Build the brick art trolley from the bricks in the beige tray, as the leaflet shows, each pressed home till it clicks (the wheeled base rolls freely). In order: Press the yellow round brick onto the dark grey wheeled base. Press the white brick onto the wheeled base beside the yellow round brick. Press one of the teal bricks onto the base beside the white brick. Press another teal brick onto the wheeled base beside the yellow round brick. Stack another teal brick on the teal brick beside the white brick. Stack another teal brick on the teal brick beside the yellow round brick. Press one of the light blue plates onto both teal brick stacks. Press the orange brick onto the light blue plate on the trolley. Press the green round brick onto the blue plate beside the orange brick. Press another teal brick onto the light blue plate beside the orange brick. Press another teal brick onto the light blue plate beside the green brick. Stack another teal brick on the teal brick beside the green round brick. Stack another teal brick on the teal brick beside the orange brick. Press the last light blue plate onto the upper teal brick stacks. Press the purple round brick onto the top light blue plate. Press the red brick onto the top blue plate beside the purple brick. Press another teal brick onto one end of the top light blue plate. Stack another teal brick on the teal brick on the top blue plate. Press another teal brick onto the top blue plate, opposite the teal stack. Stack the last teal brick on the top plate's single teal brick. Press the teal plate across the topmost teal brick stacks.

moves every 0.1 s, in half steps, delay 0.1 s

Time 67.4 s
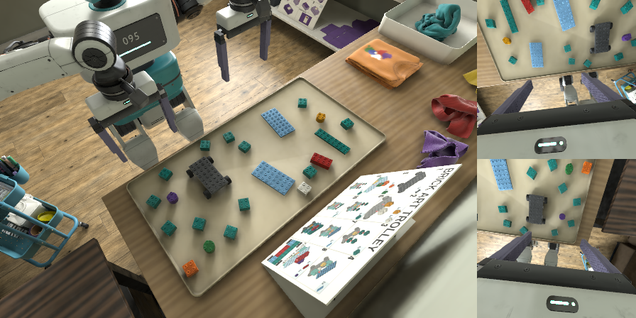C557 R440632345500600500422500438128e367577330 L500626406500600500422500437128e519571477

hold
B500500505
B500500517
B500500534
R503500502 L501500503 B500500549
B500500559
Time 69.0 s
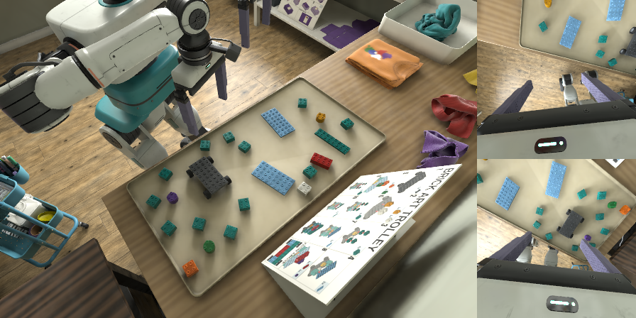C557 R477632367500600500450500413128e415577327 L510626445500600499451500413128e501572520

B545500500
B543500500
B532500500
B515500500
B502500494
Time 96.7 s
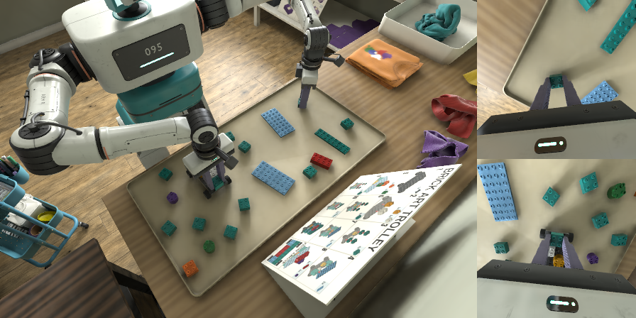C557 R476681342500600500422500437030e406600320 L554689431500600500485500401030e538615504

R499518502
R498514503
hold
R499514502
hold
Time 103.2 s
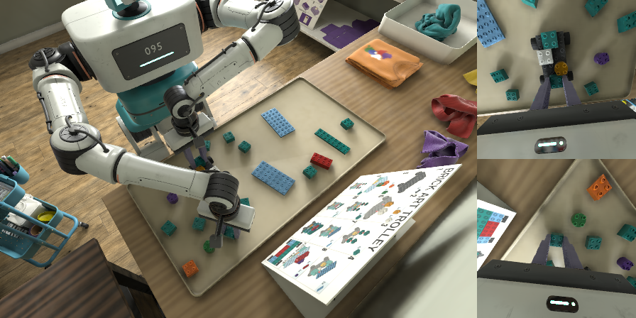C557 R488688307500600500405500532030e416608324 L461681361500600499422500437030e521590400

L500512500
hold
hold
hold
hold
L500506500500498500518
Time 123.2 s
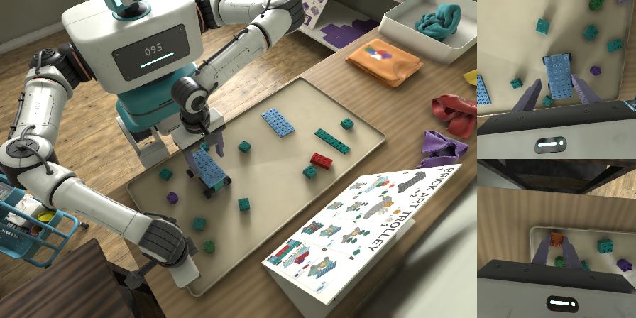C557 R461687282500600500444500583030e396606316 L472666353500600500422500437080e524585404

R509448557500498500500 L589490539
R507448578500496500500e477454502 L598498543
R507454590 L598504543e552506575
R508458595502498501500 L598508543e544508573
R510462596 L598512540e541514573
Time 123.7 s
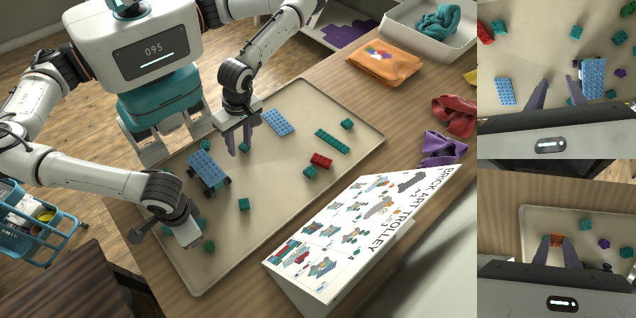C557 R464673304500600499442501581030e390593316 L500665365500600499422499437048e542587428

R511466599502496501500 L598514540e536518575
R511470599 L596514542
R511472599503498499500 L596516542
R511474602503496499500 L595516541
R511480602502496501500 L585514537
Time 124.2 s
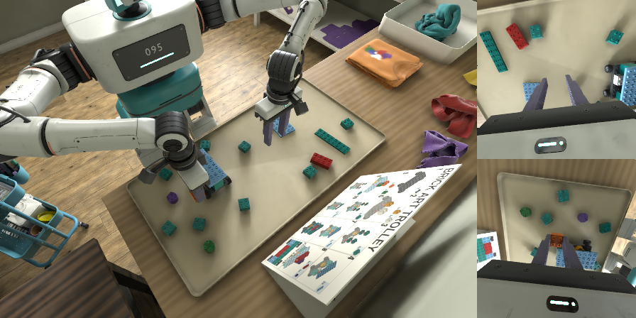C557 R466665329500600500440500580030e392587319 L524669376499600499422499437048e549592444

R512486597 L571512530e507510545
R508492588502498501500 L549510519
R509500576 L529506511
R508512559503498499500 L515504507
R505520541
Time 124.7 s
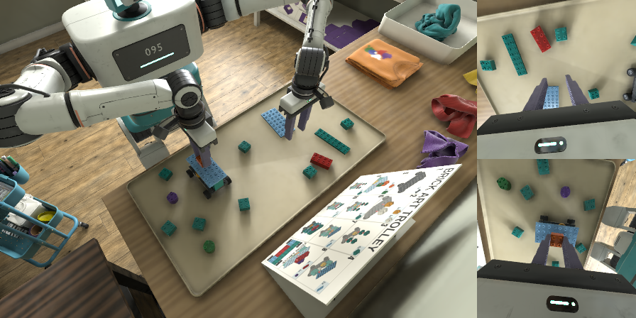C557 R469663353499600500438500578030e401582323 L539671382500600500422500437048e551595456

R502520520500498500500e513498506
R500516507
hold
hold
hold
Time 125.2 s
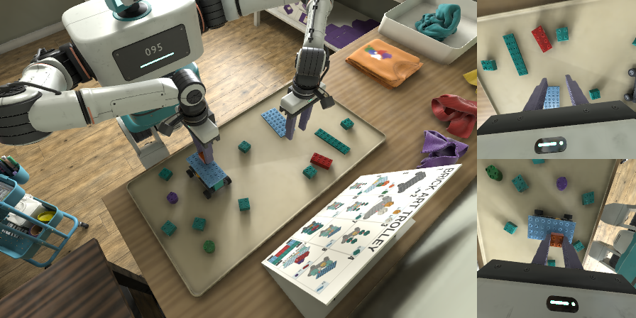C557 R469666357499600500437500578030e404582324 L539671382500600500422500437048e551595456

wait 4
R501506498
R501510498
R500510500
R500510500
R500516500
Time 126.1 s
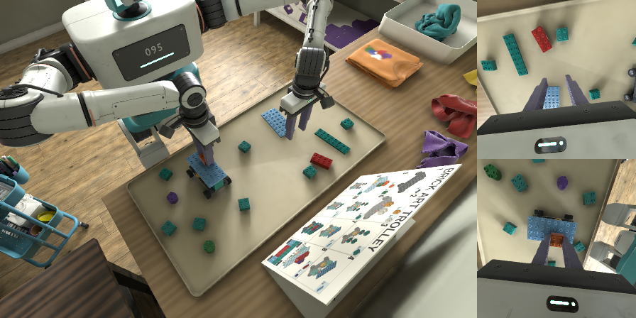C557 R469668357499600500437500578030e404583324 L539671382500600500422500437048e551595456

R500520500
R500522500 L500500500
R498522499
R497518501
R497514501
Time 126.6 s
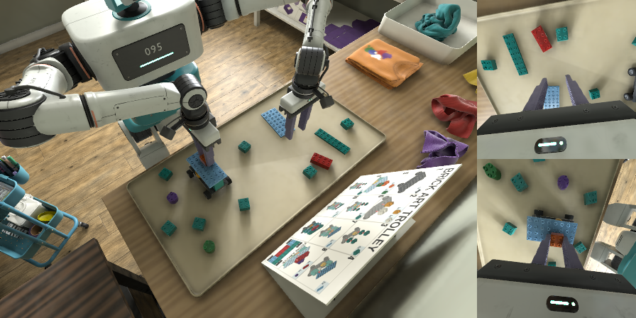C557 R470669357499600500437500578030e405584324 L539671382500600500422500437048e551595456

hold
R498512499
hold
hold
R497508501500500500518
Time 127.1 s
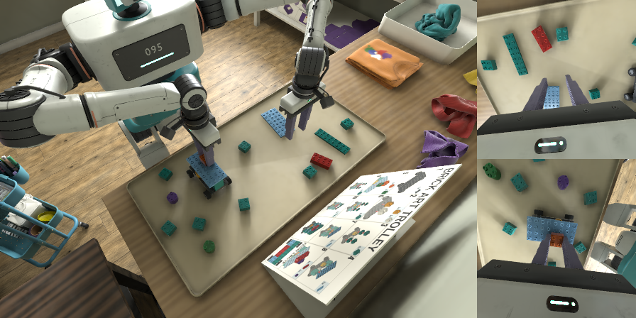C557 R470669357500600500437500578030e405584324 L539671382500600500422500437048e551595456

R497502501
hold
hold
hold
hold
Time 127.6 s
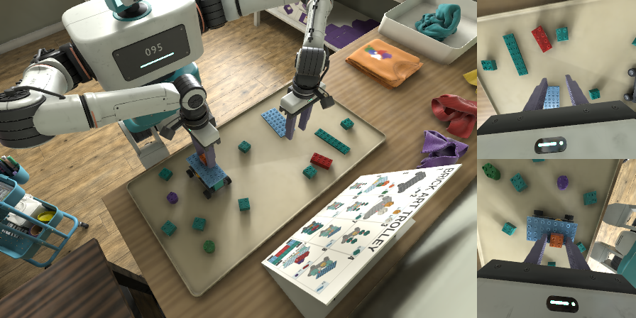C557 R469670357499600500437500578048e405584324 L539671382500600500422500437048e551595456

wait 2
R500482500 L510502504
R500464496 L522502509500502500500
R502456478500494500500 L545504519
R504460456500486500500 L562506525500504500500
R505478425500478500500 L573508530500506500500
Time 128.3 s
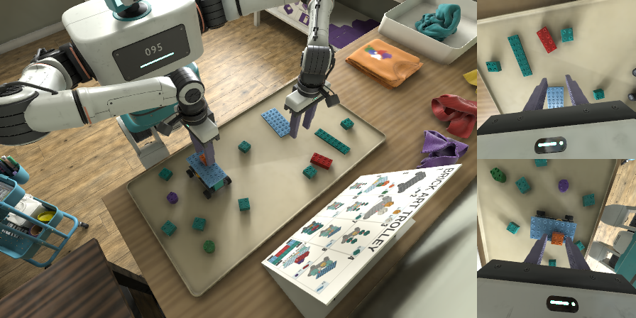C557 R470662354500600500435500576048e401582324 L546672385500600500422500438048e551597461

R504498403500474500500 L578508533501506498500e501510529
R505516394500474500500 L580508534501506498500e499504528
R508528394500474500500 L581510532500508500500
R507536396500472500500 L581512532500508500500
R506542397498474499500 L578514533501508498500
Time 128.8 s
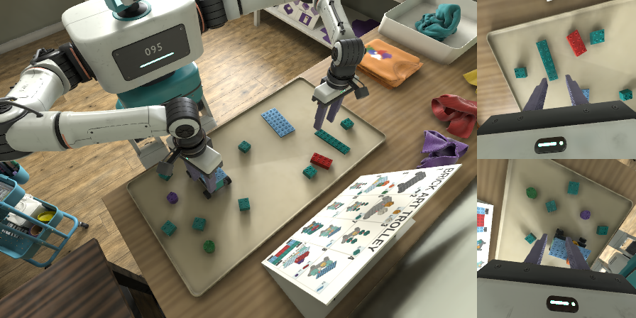C557 R471663330500600501420499560048e397588320 L566674393500600500418499443048e551600467

R506546400498474499500 L577514532501508498500
R507548403498474499500 L573516530501506498500
R507548414498476499500 L562520525499506497500
R505546432498480499500 L545522519498506499500e502500494
R504536456497486501500e517518503 L529518511500504500500e499500494
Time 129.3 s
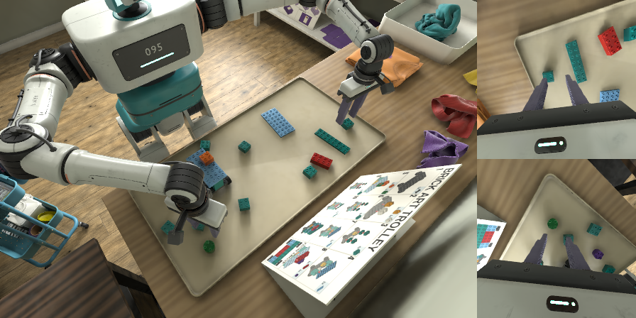C557 R473676303500600501408499539048e400600318 L586678402500600500414500449048e552603468

R503524476497492501500 L514512504
R502510489 L503508502
L500502500
hold
hold
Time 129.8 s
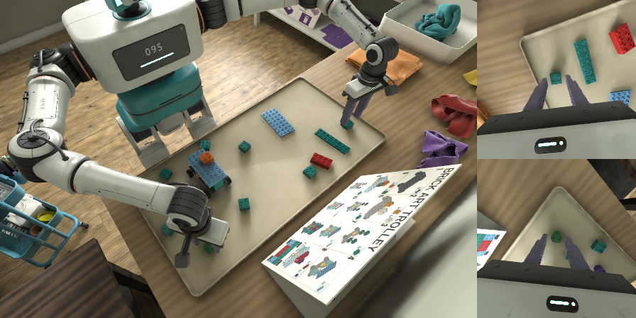C557 R473682296499600500405500532048e402603318 L590681403500600500413500450048e552603467

hold
R502512501501498498500 L501514503500502500500
R501526503 L500526504
R499530502500498500500 L500530504
R500526500500498500460 L499526502500500500460
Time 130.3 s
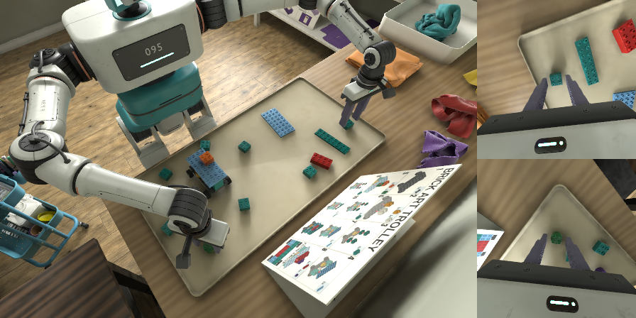C557 R473685296500600500405500531048e402604318 L590685404500600500413500451048e552604467

R500518500500500500460 L500518500500500500460
R500510500500500500460 L500510500500500500460
R502504501 L500504500
R500502500500500500469 L500502500500500500467
hold
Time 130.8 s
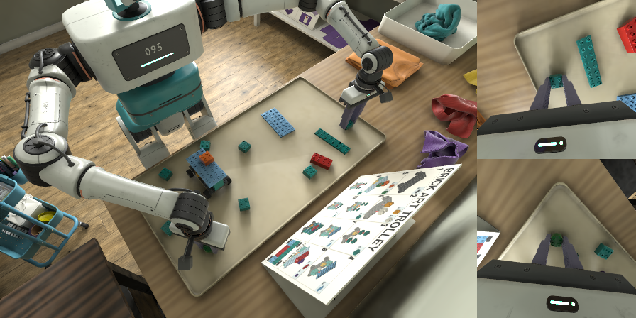C557 R473689296500600500405500531030e403607318 L590689404500600500413500451030e552606467

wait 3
R502486501
R500468507500504500500
R498446529500512500500
R495434553500520500500
R493430571500524500500
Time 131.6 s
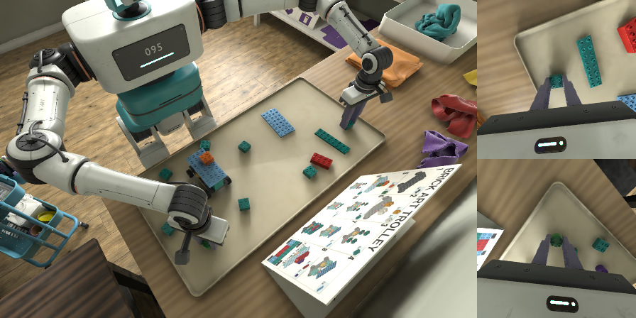C557 R473682299500600500406500535030e401603318 L590689404500600500413500451030e552606467

R491436582502526501500
R490442586502528501500e489452507
R492446592502528501500
R491452593502530501500
R491460593502530501500
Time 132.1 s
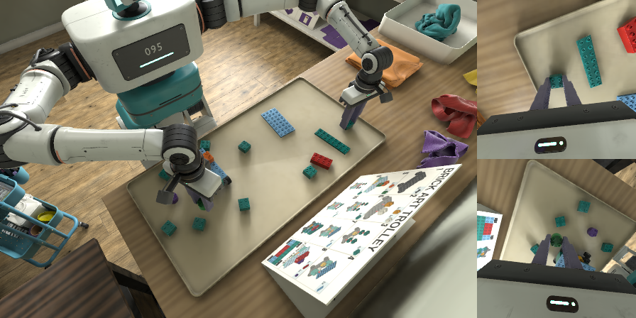C557 R471665322501600499418501557030e396589319 L590689404500600500413500451030e552606467

R493472586502528501500
R495484575502524501500
R494502558503520499500
R495516537503516499500
R498520518
